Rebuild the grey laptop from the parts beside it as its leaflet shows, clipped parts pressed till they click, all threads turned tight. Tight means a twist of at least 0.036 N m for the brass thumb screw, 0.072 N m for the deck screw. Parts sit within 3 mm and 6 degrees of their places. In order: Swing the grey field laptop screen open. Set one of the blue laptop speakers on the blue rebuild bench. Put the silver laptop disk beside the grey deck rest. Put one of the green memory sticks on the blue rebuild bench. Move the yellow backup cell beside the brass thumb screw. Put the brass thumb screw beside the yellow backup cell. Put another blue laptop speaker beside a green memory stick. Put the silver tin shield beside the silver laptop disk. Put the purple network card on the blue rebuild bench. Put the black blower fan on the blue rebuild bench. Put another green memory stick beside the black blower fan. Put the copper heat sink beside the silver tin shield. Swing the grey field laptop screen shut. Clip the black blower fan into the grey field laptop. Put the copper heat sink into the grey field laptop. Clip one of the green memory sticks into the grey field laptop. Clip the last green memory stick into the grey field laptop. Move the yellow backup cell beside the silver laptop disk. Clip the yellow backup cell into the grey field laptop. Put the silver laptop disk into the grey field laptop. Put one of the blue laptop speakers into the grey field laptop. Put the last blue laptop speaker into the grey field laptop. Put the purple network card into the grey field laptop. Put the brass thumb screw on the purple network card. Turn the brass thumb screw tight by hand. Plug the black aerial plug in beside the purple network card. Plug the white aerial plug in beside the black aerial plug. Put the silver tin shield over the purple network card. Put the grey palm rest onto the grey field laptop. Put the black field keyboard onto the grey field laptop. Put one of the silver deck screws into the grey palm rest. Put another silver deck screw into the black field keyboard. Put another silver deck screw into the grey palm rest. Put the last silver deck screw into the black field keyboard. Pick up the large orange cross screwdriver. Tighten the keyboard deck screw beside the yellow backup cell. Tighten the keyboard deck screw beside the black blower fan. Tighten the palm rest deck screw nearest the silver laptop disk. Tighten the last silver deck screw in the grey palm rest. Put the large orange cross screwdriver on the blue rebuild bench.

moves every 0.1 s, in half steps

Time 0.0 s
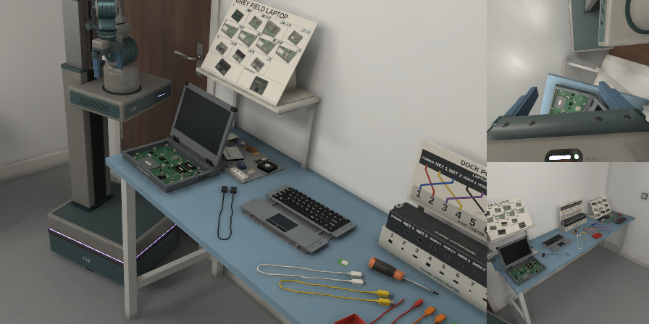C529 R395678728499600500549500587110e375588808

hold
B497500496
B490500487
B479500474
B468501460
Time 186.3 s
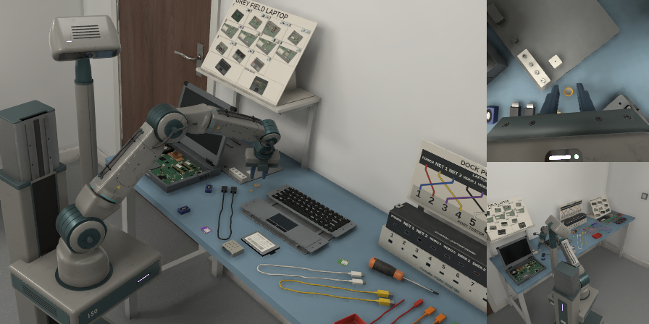C529 R537742666497593537600500508030e463665605

R500534500
R500526500
R500514500
R500506500
R500502500498500499484
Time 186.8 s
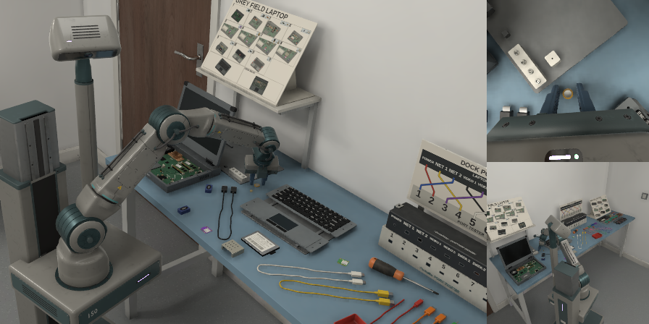C529 R537748666497593537600500509030e465667606

hold
hold
hold
hold
R498500499500500500495
hold
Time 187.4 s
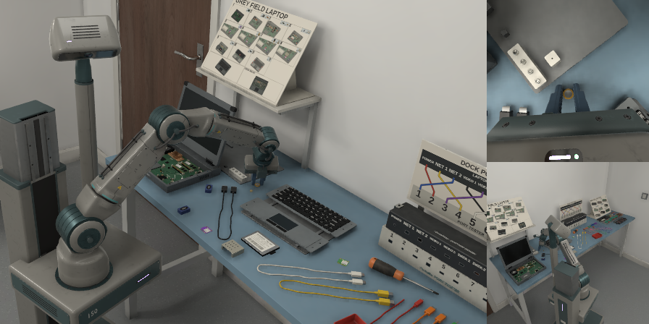C529 R537748666497593536600500509019e464667606

R500500500
R500498500
R500490500
R500478500
R499456497
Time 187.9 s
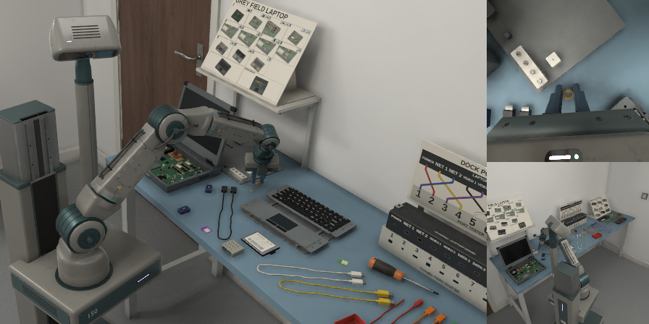C529 R537745666497593536600500508019e464666606

R498436492
R496434470
R496446442500502500500
R494466409500504500500
R492484383500506500500
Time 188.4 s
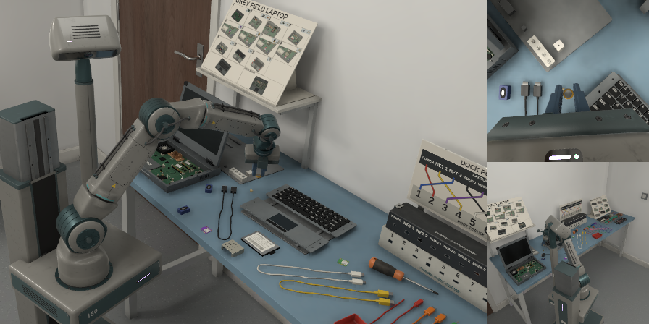C529 R536732651498593536600499506019e459658598

R490496371499506502500
R490498368499506502500
R490498368498506499500
R490498368498506499500
R490498368499506502500
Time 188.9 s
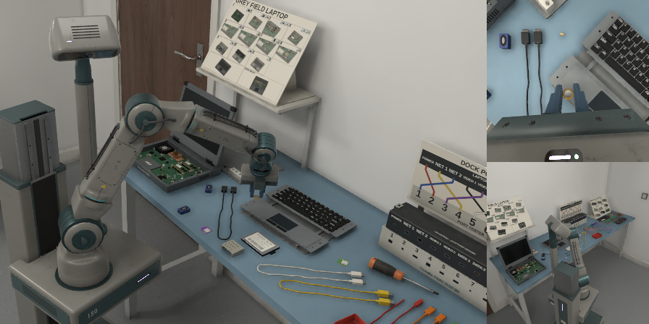C529 R533731616500593536600499500019e451649583

R491498369499506502500e482486462
R492498367500506500500e485488466
R491498369500506500500
R492500367500506500500
R492500372500506500500
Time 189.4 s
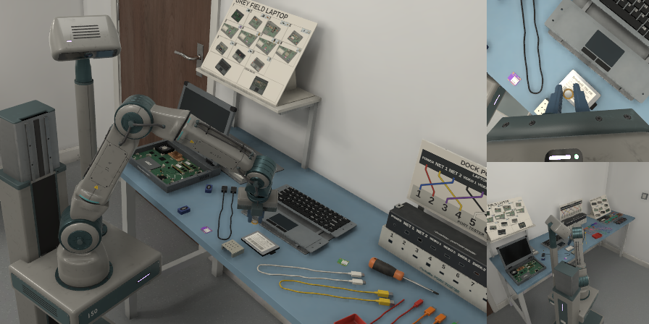C529 R531731581502593537600500495019e447646573

R491508389500506500500
R494520414
R497536448
R500548475499502502500
R501552494
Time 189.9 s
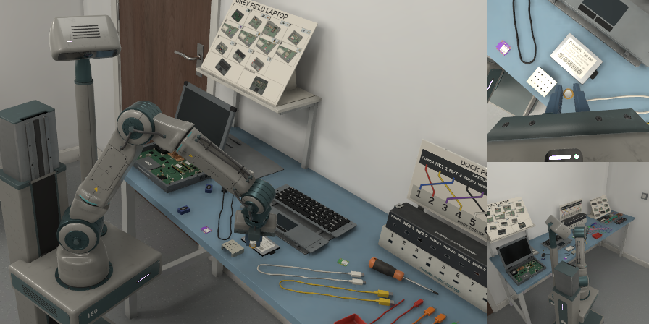C529 R529739565502593537600501492019e451648567

R501550498
R500540500
R500528500
R500516500
R500508500
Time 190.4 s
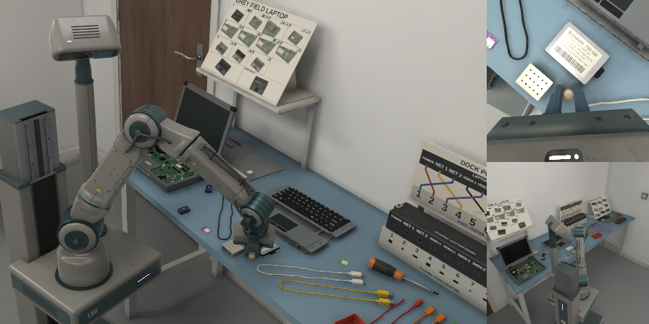C529 R530747564502593537600501492019e455650567

hold
hold
hold
R500500500501500498508
hold
R500500500500500500510
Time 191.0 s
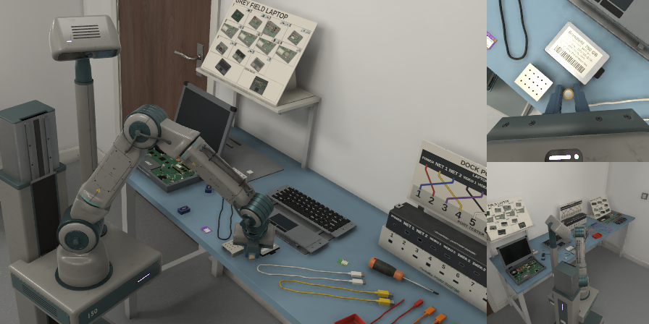C529 R530748564503593537600500492029e455650567

R500500500499500502508
hold
hold
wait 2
R500496500
R500492500
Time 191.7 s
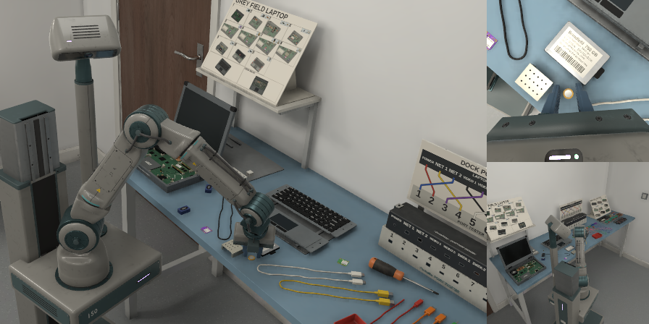C529 R530747565502593537600501492027e455650567

R498486499495494497500
R499480497490484494500
R499476497480470491503
R498480495469456490500
R498486495464446491500
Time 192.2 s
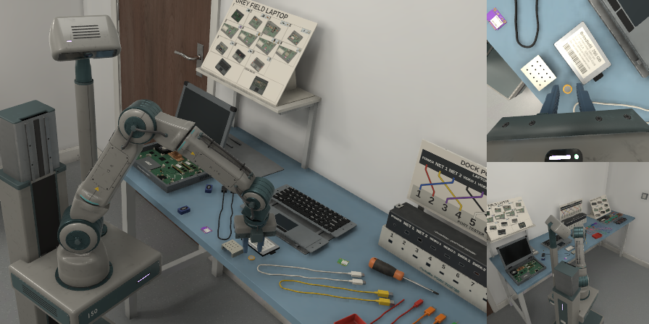C529 R529742564501598520598495519030e451648569

R499488493462442495500
R499490493467450497500
R498492495478466499500
R499496497488482500500
hold
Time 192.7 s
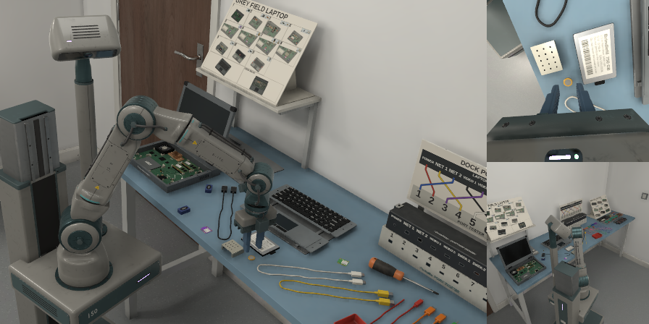C529 R529740562500600499586501550030e449647573

R500500500
R498500499500500500500
hold
R500506500
R501516498
R501528498
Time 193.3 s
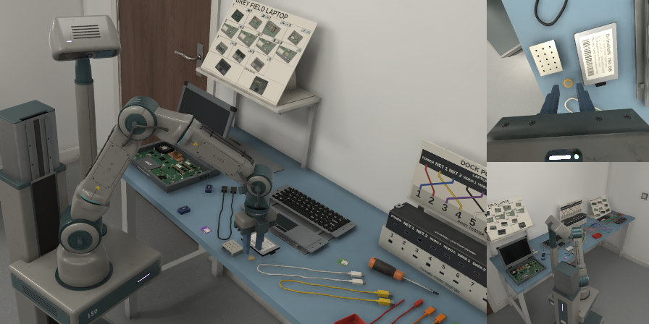C529 R529742562500600499586501550030e449647573

R501536498
R500532500
R500522500
R500510500
hold
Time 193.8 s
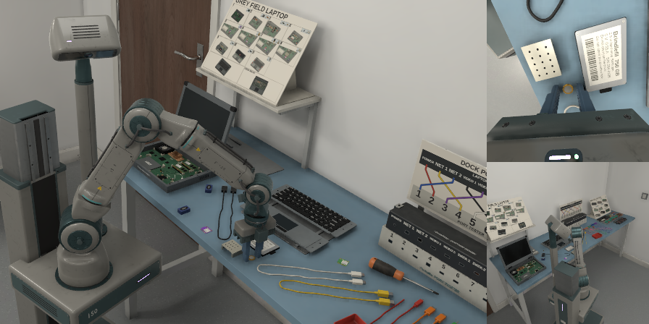C529 R529749562500600499586501550030e452649574

hold
R500500500501500498485
hold
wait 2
R498498499500500500495
R498486499
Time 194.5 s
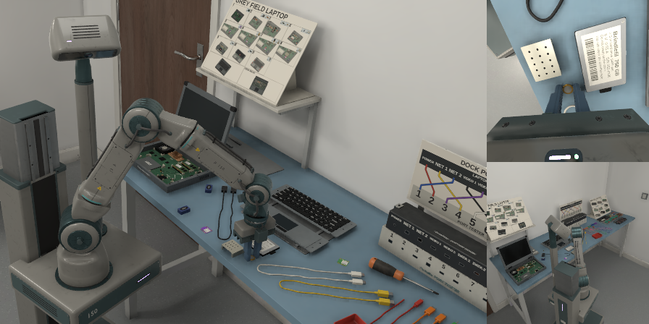C529 R529748562500600500586500550019e452649573

R500474500
R500466500
R500468500
R500480500
R500494500499500502500
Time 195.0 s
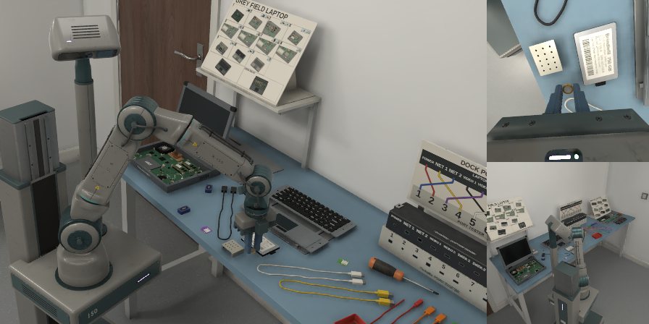C529 R529742562500600500586500550019e449647573

hold
hold
R500484500
R498470503500498500500
R491456520500490500500
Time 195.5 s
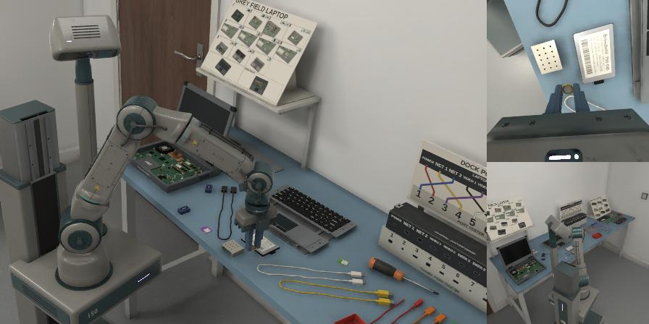C529 R529738562500600499586501551019e448647573

R482452545500480500500
R469464579500466500500
R459484605500454500500
R453496620500446500500
R451498624500444500500
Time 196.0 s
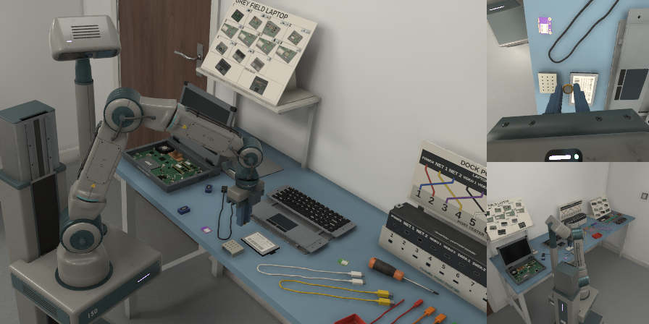C529 R521731584501600499564500576019e438643576

R450498626500444500500
R449500627502444501500
R449500627502442501500e486500529
R452500627499442502500
R452500627500444500500
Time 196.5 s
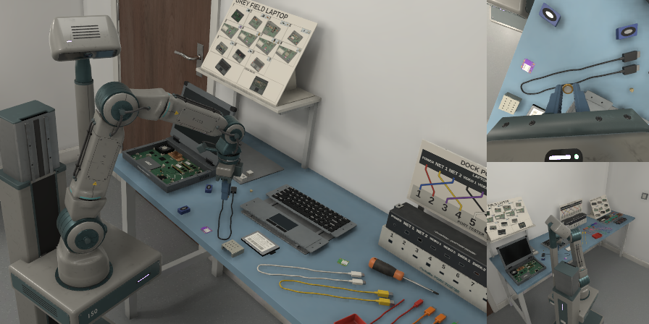C529 R508731618500600499517501599019e433642582

R453500625500444500500
R450500626502444501500
R449500627502444501500
R450500626500444500500
R451500624500444500500
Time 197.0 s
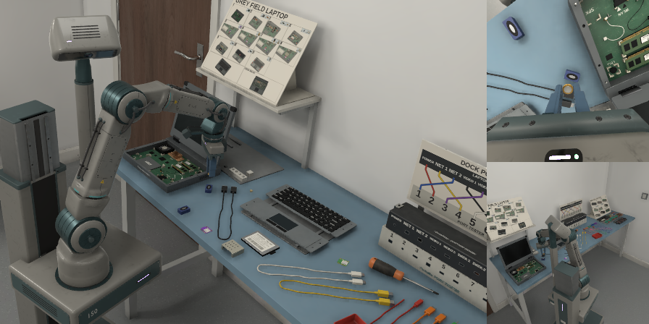C529 R495731652501600499465501594019e436646592

R457506613500450500500
R461516597502456501500
R474532566502470501500
R487544536502484501500
R495540513
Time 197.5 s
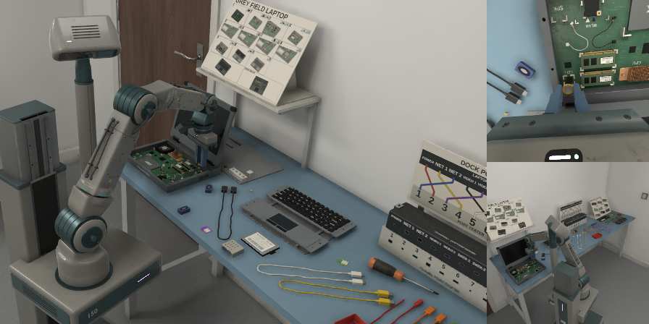C529 R487737674500600499436501577019e442652604

R498528503501498498500
R500514500
hold
hold
hold
R499504497
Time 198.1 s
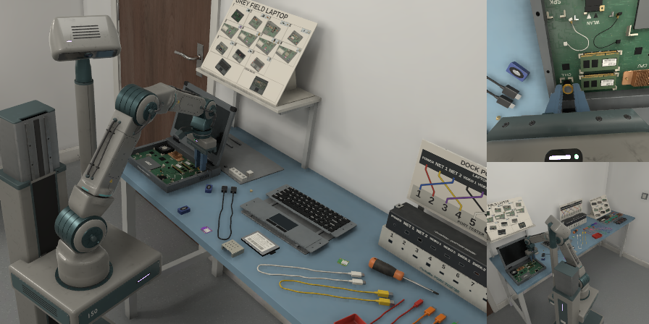C529 R487741675501600499435501576019e442652605

R500510496
R500514496
R499516497502502501500
R498512499
R500506500
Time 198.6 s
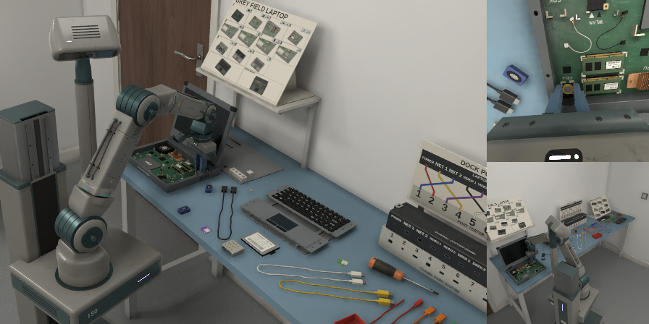C529 R487745674500600500436500577019e443652605

R500502500
R500500500500500500510
R500500500500500500503
hold
R502494497498500499500
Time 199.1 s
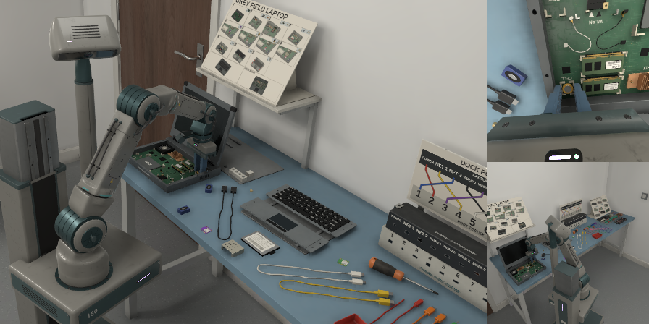C529 R487745674500600500436500577022e443653605

R499488497497500501478
R501488498
R500496500
hold
hold
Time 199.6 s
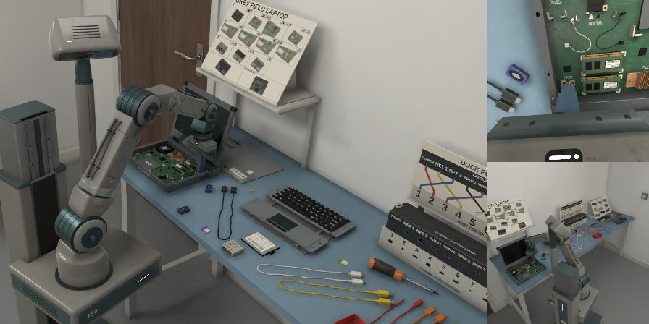C529 R487743674500600499436501577000e443653605

hold
R499508502
R499516502
R500520500
R501520498
R501522498
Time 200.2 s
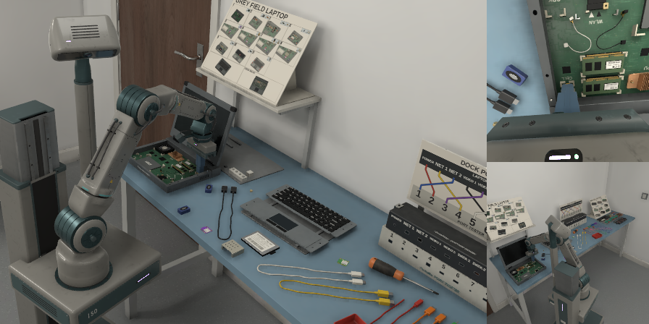C529 R487745674500600499436501577000e443653605

R500518500
R500510500
R500502500
R500500500
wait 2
R500492500
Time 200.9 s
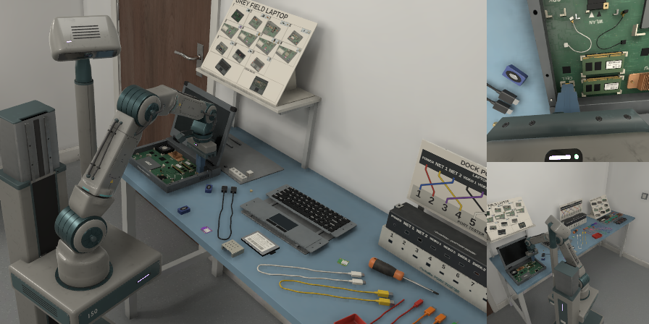C529 R487745674500600499436501577000e443653605

R500482500
R502460497
R504446489
R516446468
R530456443500498500540
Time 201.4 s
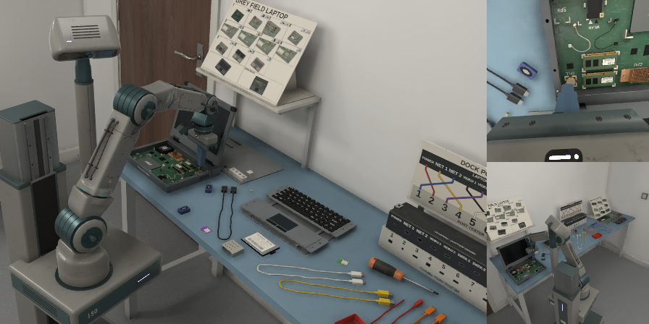C529 R488735671500600499436501577000e441650601

R545474415500500500540
R556490396500500500540
R562498386500500500540
R562500386500500500540e492486461
R559500387500500500530
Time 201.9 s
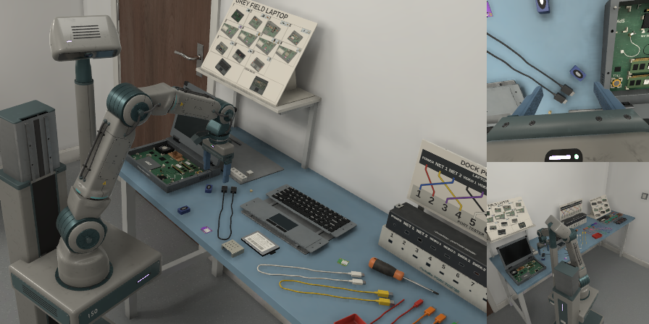C529 R503731644500600499436500577092e439646589

R558500388
R562500386
R562500386
R562500386
R559500387
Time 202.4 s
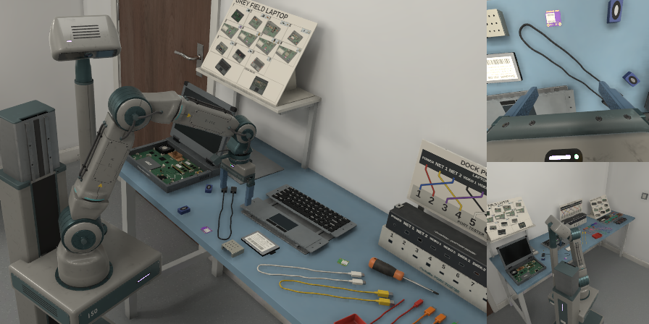C529 R518731614499600499435500576110e442645580

R559500387500502500500
R561500387
R557506394
R550514407
R535526435
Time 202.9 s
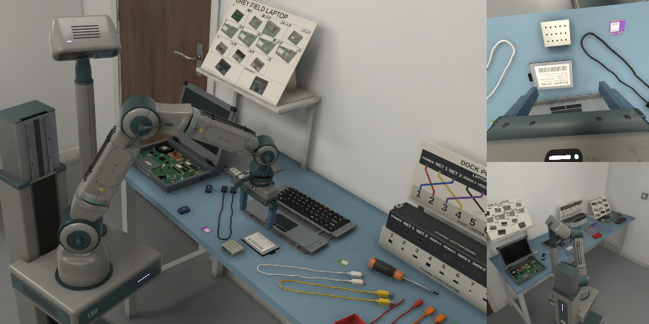C529 R533733585499600500436500577110e451648573

R522536462
R509534484
R503526495
R500512500
hold
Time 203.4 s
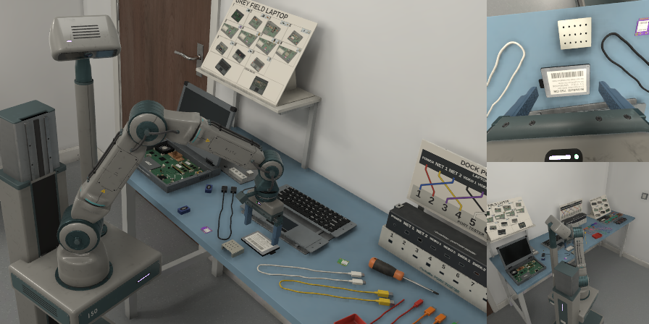C529 R536740580499600499436500577110e455650572

R500500500
hold
R500502500
R499510497
R499522497499500497500
R502532497
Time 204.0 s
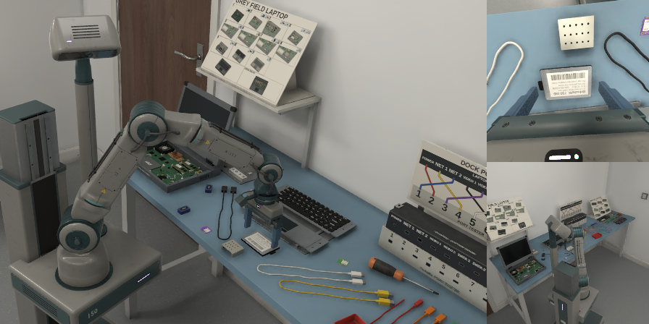C529 R536743580500600499436501577110e455650572

R502536497
R502528497
R500516500
hold
hold
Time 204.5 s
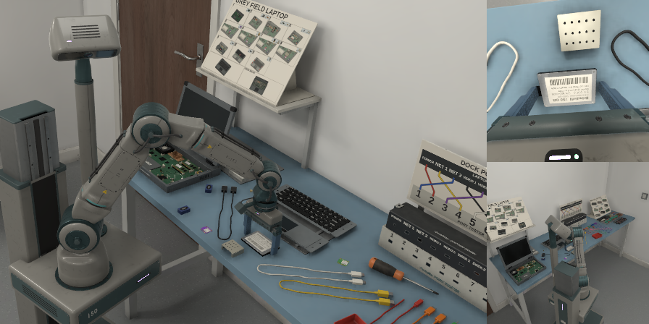C529 R537748579500600499436501577110e457651572

hold
R500502500500500500482
hold
hold
hold
R500494500
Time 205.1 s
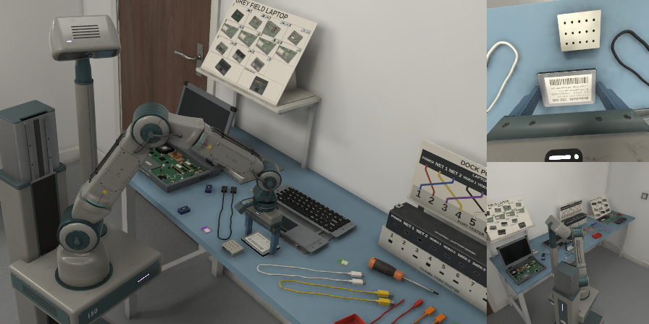C529 R537748579500600499436501577099e457651572

R500480500502500501490
R500468500
R498466499
R500474500
R500486500
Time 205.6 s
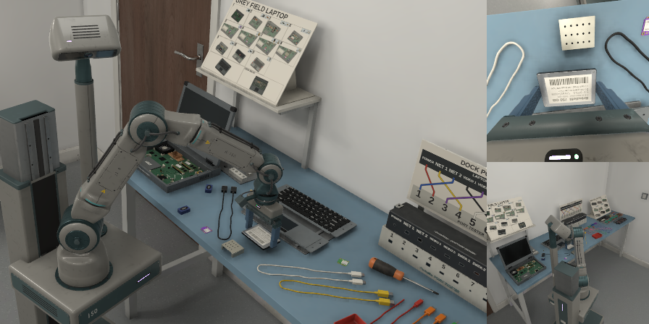C529 R536742579500600499436501577099e455650572

hold
hold
R500486500
R496470503
R484458516
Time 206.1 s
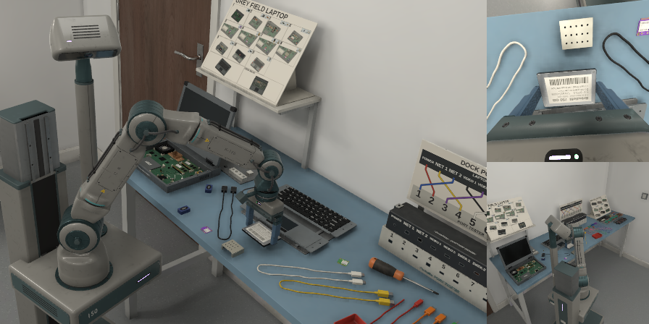C529 R536738580500600499436500577099e454650572

R470454533
R446466559
R426482578
R414494592
R412498595
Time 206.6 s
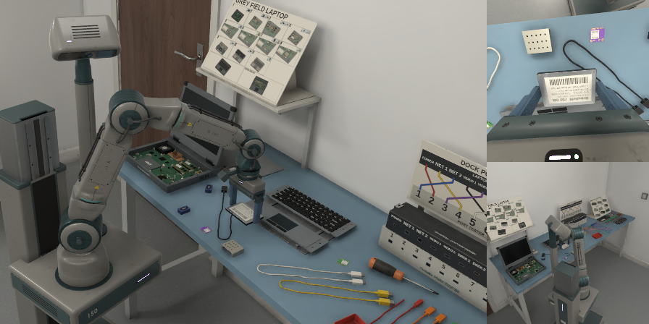C529 R521731596501600499436501577099e440644575

R409500596
R409498596
R409498596
R409500596
R411500597499498502500
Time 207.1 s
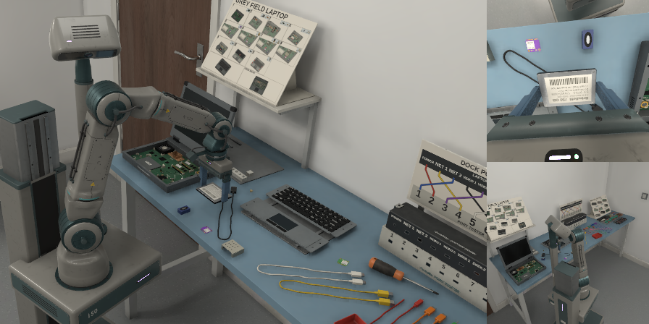C529 R497731622501600499436501577099e428640578

R411498597
R409500596
R409500596
R409498596
R411498597e496506532
